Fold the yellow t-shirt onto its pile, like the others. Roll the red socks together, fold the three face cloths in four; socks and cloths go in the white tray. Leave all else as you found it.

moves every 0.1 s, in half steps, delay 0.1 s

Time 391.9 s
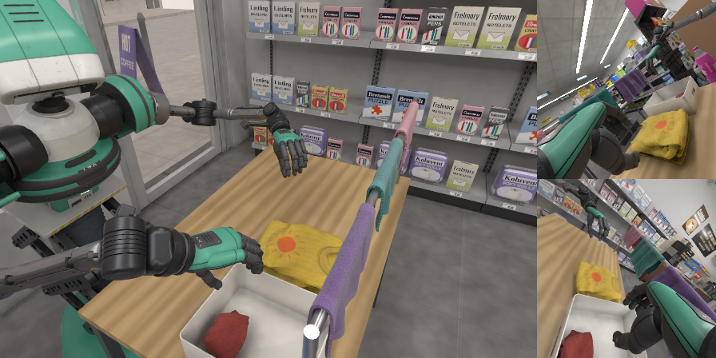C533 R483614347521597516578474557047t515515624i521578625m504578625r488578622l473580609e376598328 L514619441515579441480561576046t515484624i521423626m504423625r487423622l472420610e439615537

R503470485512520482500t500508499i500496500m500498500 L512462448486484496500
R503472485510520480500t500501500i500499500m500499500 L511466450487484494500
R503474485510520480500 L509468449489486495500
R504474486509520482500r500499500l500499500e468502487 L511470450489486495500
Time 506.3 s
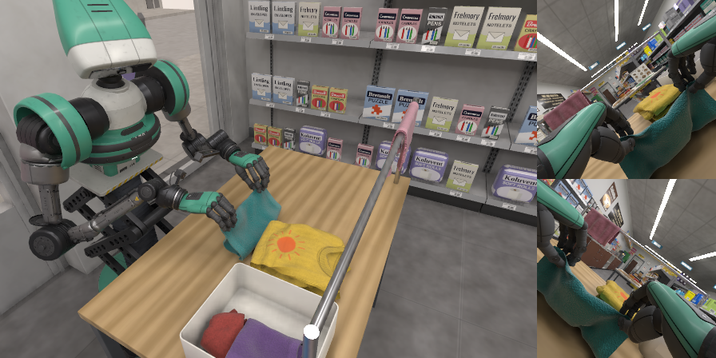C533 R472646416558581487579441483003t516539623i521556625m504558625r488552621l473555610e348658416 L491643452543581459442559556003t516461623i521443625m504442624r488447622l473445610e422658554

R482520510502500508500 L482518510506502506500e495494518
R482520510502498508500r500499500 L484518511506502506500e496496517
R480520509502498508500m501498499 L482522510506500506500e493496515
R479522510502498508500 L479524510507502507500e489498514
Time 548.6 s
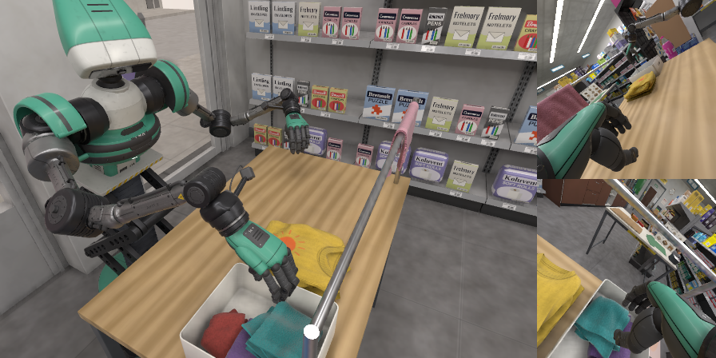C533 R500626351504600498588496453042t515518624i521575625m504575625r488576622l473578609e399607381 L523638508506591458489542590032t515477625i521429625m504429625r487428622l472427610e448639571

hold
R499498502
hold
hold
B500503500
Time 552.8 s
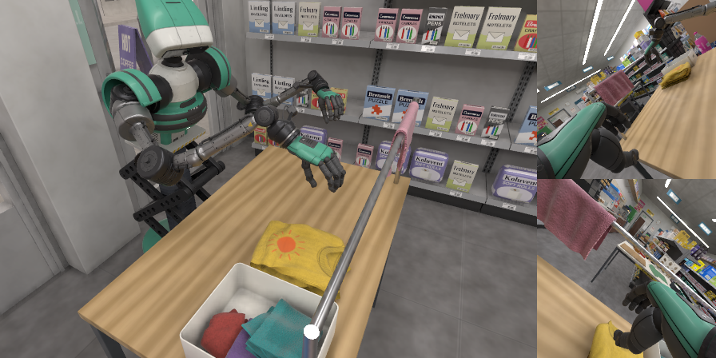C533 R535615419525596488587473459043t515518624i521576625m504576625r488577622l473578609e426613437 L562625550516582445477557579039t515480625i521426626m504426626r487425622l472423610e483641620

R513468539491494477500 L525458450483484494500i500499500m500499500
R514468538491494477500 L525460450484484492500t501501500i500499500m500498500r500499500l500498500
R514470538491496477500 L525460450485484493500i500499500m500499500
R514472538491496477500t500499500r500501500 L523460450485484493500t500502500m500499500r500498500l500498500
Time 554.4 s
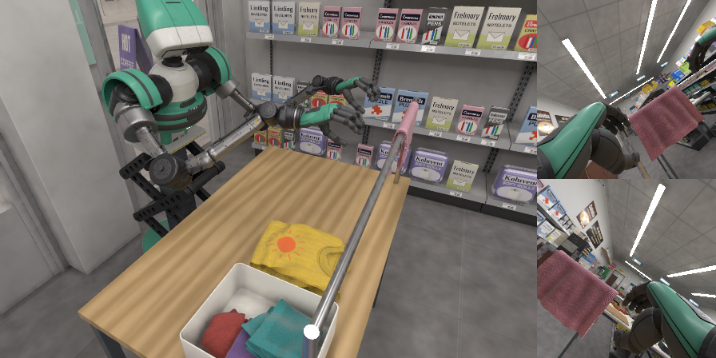C533 R556594442575561476558421481044t515517624i521576625m504576625r487577622l473579609e430622446 L584595508554552434467585540045t515483625i521424626m504423626r487422622l472421610e493639586

R542480515492496478500 L527470444489486491500e518474471
R541482514494496480500 L525470450491486492500e520470477
R537484512495498482500 L523474453491488492500e514472471
R533484507495498485500 L520476458494490491500e509474468
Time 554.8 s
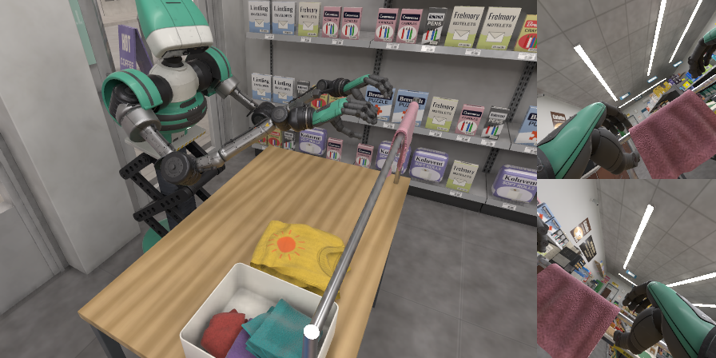C533 R565590445584548476546412487044t515517624i521576625m504576625r487577622l473579609e436623452 L590589496563545436468589532045t515483625i521424626m504423626r487422622l472421610e496634578

R529488507497498486500 L517482463495492492500e506480468
R523490505498498489500 L514484471496494495500e503482469
R517494506498498492500 L510488480498494496500e500490474
R509494504 L506490487497496498500e498492482
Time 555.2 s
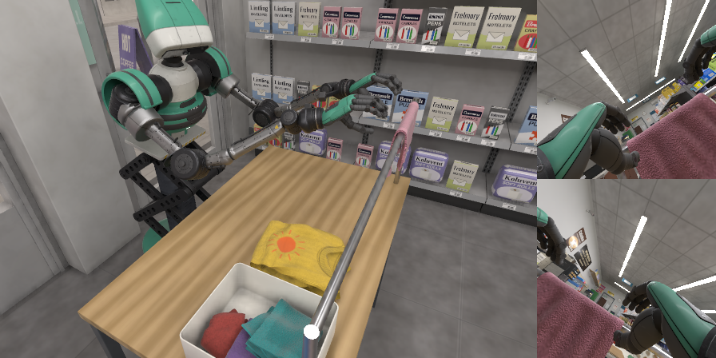C533 R571587447589540476538408489044t515517624i521576625m504576625r488577622l473579609e441623459 L594585489568539438471592526045t515483625i521424626m504423626r487422622l472421610e498629572

R503498502 L502496494498498499500e498498492
Le499498497
R500500500
hold
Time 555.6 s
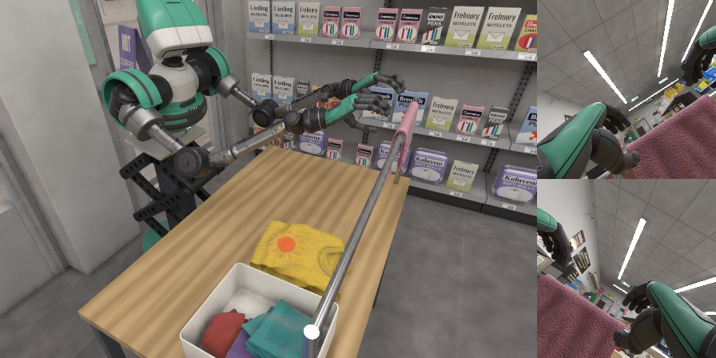C533 R573586447589538476536407490044t515517624i521576625m504576625r487577622l473579609e443623460 L595583487570538439472593525045t515483625i521424626m504423626r487422622l472421610e498628570

hold
R501500498 L500500500r500501500
R504500498t500501500r500499500 L504500498t500499500l500501500
R508502498499500497500 L506502494
R513504499l500499500 L510504492i500501500m500501500
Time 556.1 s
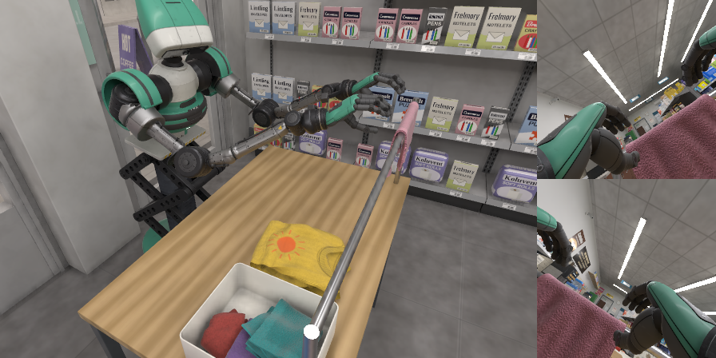C533 R573587447589538476536407490044t515517624i521576625m504576625r488577622l473579609e443623461 L596583486570538439472593525044t515483625i521424626m504423626r487423622l472421610e498628570

R517506496 L511508490502500501500
R518506495 L514508490
R520508494i500499500m500499500 L514508485
R521508497499500497500 L517508485502500501500r500501500l500501500
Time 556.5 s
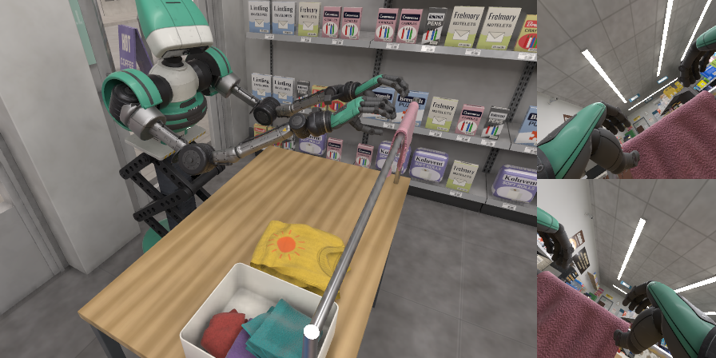C533 R577588446590537476536407490043t515518624i521576625m504576625r488577622l473578609e445622464 L598585484570538439471592525043t515482625i521424626m504424626r487423622l472421610e499625569

R522508495t501505500i500497500 L517508485
R522510495499500497500t500501500i500499500r500499500 L516508486501500503500t500499500i500501500
R522508495 L514508485
R521508497t500499500m500499500l499499500 L513508487m500501500r500501500
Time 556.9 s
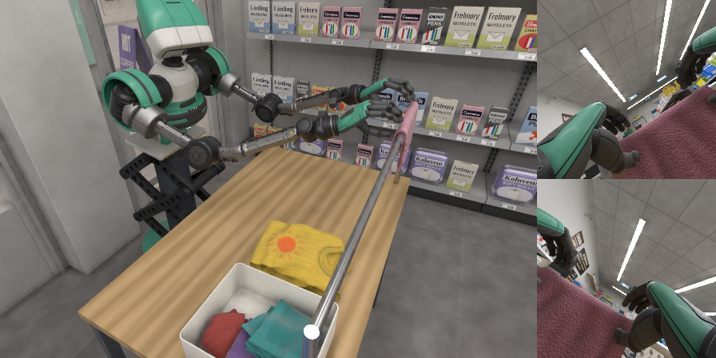C533 R582590445591535476534406491040t515520624i521574625m504575625r488576622l473578609e449619469 L602587481569540440470592526042t515482625i521425626m504424626r487424622l472422610e501621568

R517506496498502499500 L512508489502500501500
R514506497r500499500 L512504493t500499500i500501500l500501500
R510506499 L507502493
R507504500501500498500 L505502496
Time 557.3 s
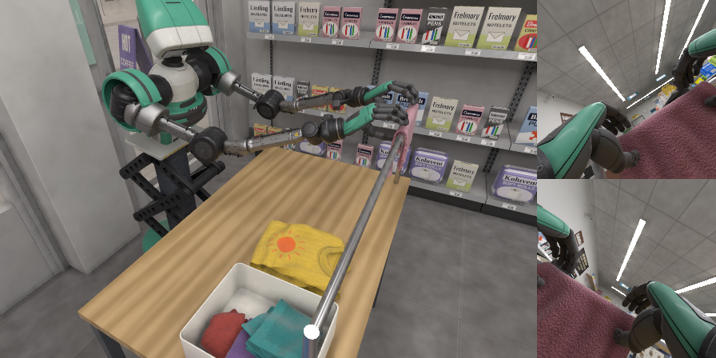C533 R585592444590535475533406491040t515519624i521574625m504575625r488575622l472577609e453616475 L604588479569540440470591526041t515481625i521426626m504425626r487425622l472423610e502617566

hold
hold
hold
hold
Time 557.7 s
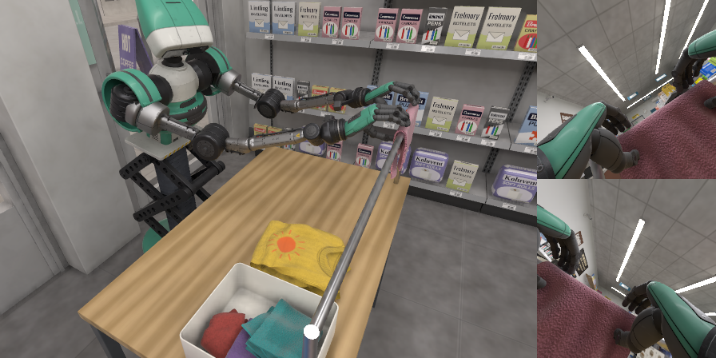C533 R586592444591534475533406491040t515519624i521574625m504575625r488575622l472577609e455614478 L605589479569540440470591526040t515481625i521426626m504425626r487425622l472423610e503616566

hold
hold
hold
hold
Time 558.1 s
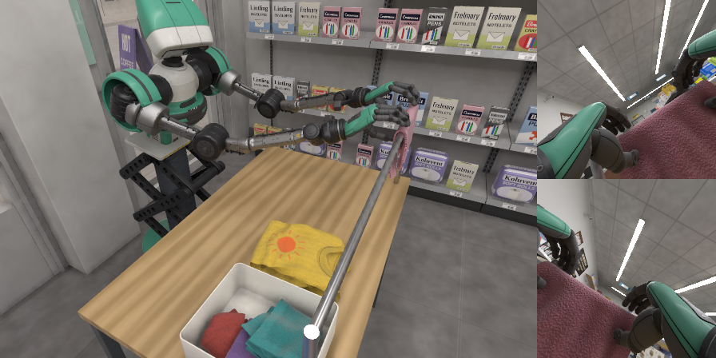C533 R586592444591534475533406491040t515519624i521574625m504575625r488575622l472577609e455614478 L605589479569540440469591526040t515481625i521426626m504425626r487425622l472423610e503616566

Rt500501500i500499500m500498500r500498500l500499500 Lt500498500i500501500m500502500r500502500
Rt500502500m500499500r500494500l500494500 Lt500496499i500503499r500507500l501506500
Rt500501500r500499500l500499500 Lt500499500i500501500r500502500l501500500
Rt500502500i500499500m500499500r500497500l500496500 Ll500501500
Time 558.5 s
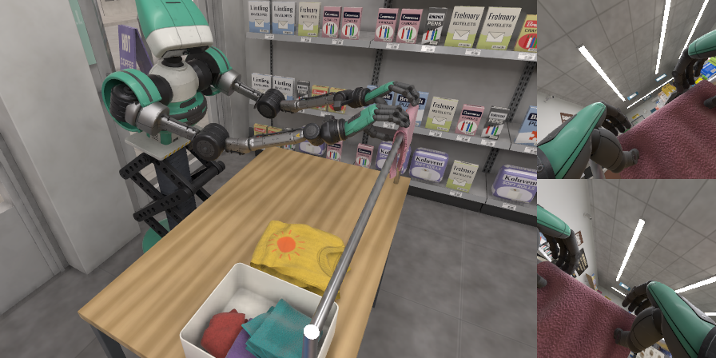C533 R586592444591534475533406491038t515520624i521574625m504573625r488571622l472574609e455614478 L605589479569540440469591526036t515479624i521428625m504427626r487429622l472426610e503616566

Rt500506499i500497499m500498499r500497500l500497500 Lt500500501i500500501m500502499r500499500l500500499
Rt500502500i500497500m500498500r500500499l500499500 Lt500497500i500501500r500505500l500506500
Rt500503500i500498500r500497500l500497500 Lt500491498i500504499m500503499l500506500
Rt500499501i500501501m500500501r500502500l500502500 Lt501489498i500506499m500504500r500505500l500506500
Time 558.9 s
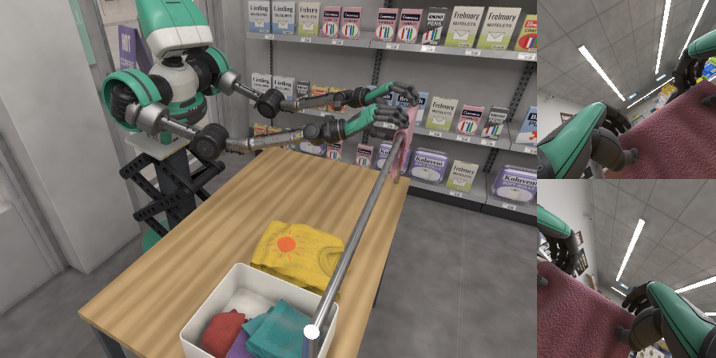C533 R586592444591534475533406491033t515523624i521571625m504572625r488570622l472572609e455614477 L605589479569540440469591526034t515478625i521428626m504429625r487431622l473428609e503616566

Rt500501500i499500500r500498500l500498500 Lm500503500
Rt500506499i500497500m500498500r500497500l500497500 Lt500494499i500505499m500503500r500502500
R499498502t500503500i500496500m500496500r500498500l500498500 Lt500495499i500505499m500503500r500503500l500502500
Rt500503500i500499500m500498500r500497500l500497500 L500498500t500496499m500503500r500503500l500502500
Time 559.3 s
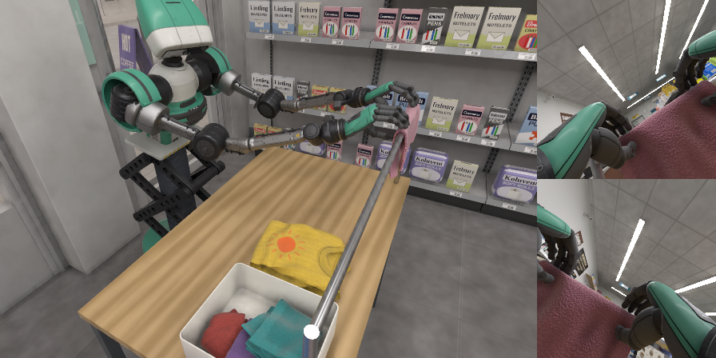C533 R586592444591534475533406491029t515526624i521570625m504571625r488568622l472570609e455614477 L605589479569540440470592526020t516467623i521433625m504432625r487434622l472433609e503616566

Rt500498501i500499500m500499500r500501500l500501500 Lr500503499l500503500
Rt500501500i500498500m500499500r500497500l500497500 Lt500499500r500503499
Rt500506499i500496499m500497499r500496500l500496500 Lt500501501i500502500r500503499l500502500
Rt501509498i500495499 Lt500503501i500501500
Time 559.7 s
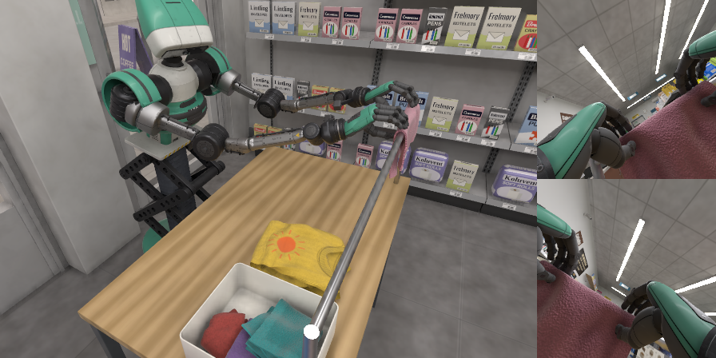C533 R586592444591534475533406491026t515527624i521568625m504568625r488566622l472568609e455615477 L605588479569540440470592526018t516467623i521434624m504434625r487436622l472436609e503616566

Ri500495499m500497499r500497500l500497500 L500502500t500501500r500503500
Rt501507498i500495499m500497499 Lt500499500i500502500m500502500l500501500
Rr500497499l500498500 Lt500497500i500503500
Rt500506498 Lt500494498i499505499m500503499
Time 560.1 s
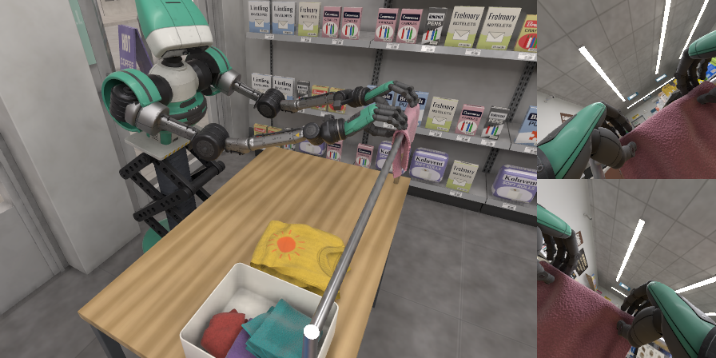C533 R586592445591534475533406491017t516533623i521564625m504566624r487564622l472564609e454615477 L605588479569540440470592526019t516468623i521435625m504434625r487437622l472437609e503616566

Rm500498500 Lt500492498i499506499m500504499r500503499l500501500
R501500498t500506499
Ll500501500
Ri500496499m501497499r500497500l500499500 Li500505499r501503500l500501500
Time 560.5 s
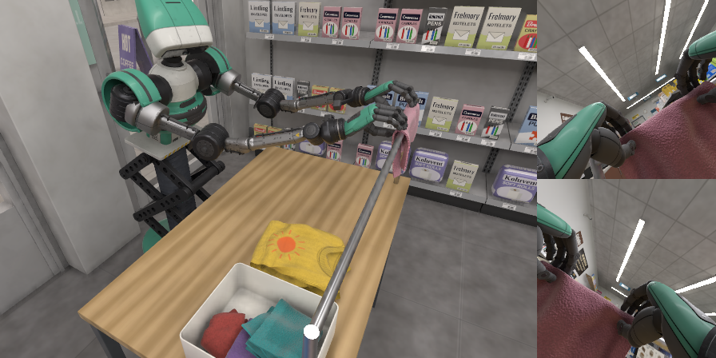C533 R586592445591534475533406491016t516533623i521564624m504565625r487563622l472563609e455614477 L605588479569540440470592526014t516465623i521437625m504436625r487438622l472438609e503616566

R501500498t500507498i500496499 Li500505499m500503500r501503500l500501500
Lt500494499l500501500
Rt500508498l500499500 Lt500494498m500503499r500503499l500501500
Lt500493498i500505499m500504499r500504499l500501500
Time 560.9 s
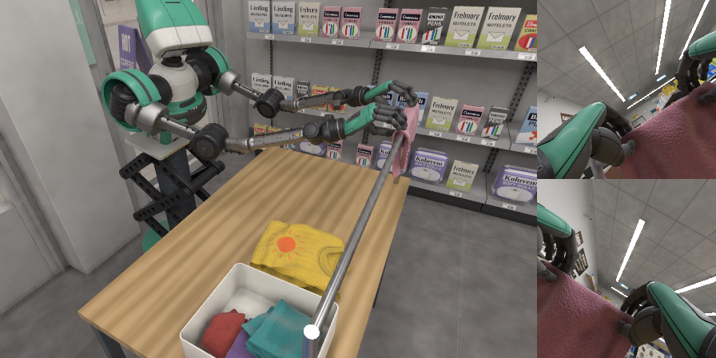C533 R586591445591534475533406491015t516533623i521563624m504565625r487562622l472562609e454614477 L604588479569540440470592526012t516465623i521438625m504437625r488439622l472439609e503616566

Ri499496500r500497499 L504504498l500501500
hold
Ri500496499m500497499 Ll500501500
Rt500509498i500496499m500496500r500497499l500499500 Lt500493498i500504499
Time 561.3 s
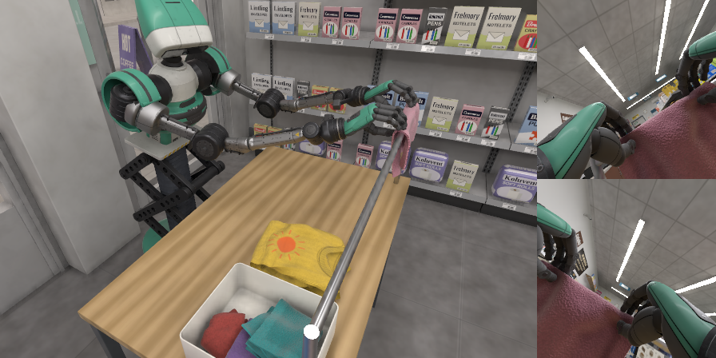C533 R586591445591534475533406491015t516533624i521562625m504564625r487562622l473561609e454614477 L604588479569540440470592526011t516464623i521439625m504438625r487440622l472440609e503616566

L504506498
Lm500503499
R501500498t500510497i500495499m500496499r501496500l500499500 L504504498i500504499
R500498500 L503502499
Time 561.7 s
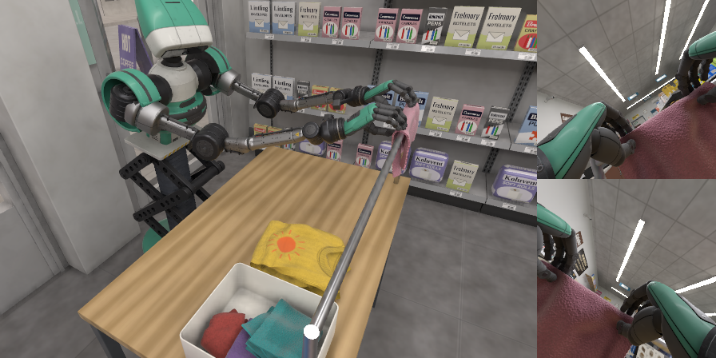C533 R585591445591534475533406491015t516533624i521562625m504564626r487561622l473560609e454614477 L604588479569540440470592526010t516464623i521440625m504438625r487440622l472441609e503616566

R500498500i500495499l500499500 L501500498r500503499
R500496500t500511497i500495499r500496499l500499500 L501500498m500503499l500501500
R499496502m500496499 L500498500t500493498
Rl500499500 Li500503499
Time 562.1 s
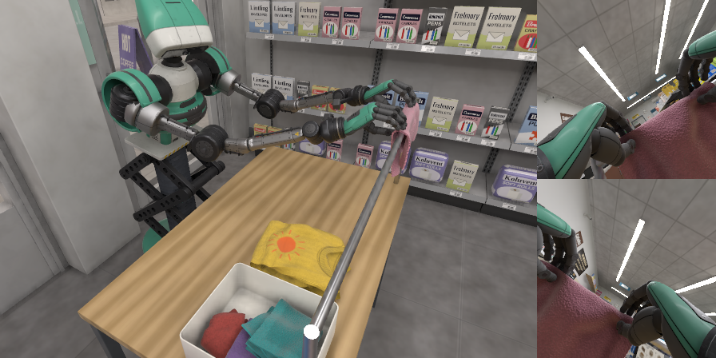C533 R585591445591534475533406491014t516532624i521560625m504563625r487560623l473559609e454615476 L604587479569540440470591527009t516464623i521441625m504439625r487441622l472441609e503616566

R497498501m500496499 L500498500
R497498501t500511497i500497499m500496499r500497499l500499500 L499498502r500502500
R497500501l500499500 L497498501t500493498
R497500501t500510497i500497499m500497499r500497499l500499500 L497498501i500504499m500502500r500502500
